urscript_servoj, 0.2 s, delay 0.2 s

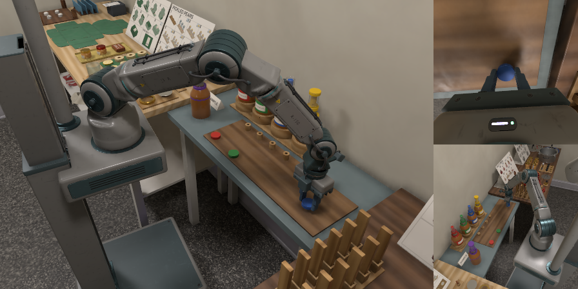R joints 50 61 16 81 -22 40 -32, 524 -381 39, 1 0 -100, 13 -99 1, 39. Torso joints 552. Base. Camera -25 -903 816, 34 72 -61, 90 -44 -2
servoj([0.8641, 1.0673, 0.2814, 1.4147, -0.3815, 0.7017, -0.5652])
rq_move(166)
set_torso([0.552])
set_base([0.000, 0.000, 0.0000])

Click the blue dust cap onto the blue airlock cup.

servoj([0.7917, 0.9102, 0.3040, 1.4963, -0.3399, 0.7785, -0.4913])
rq_move(189)
set_base([0.000, 0.000, 0.0001])
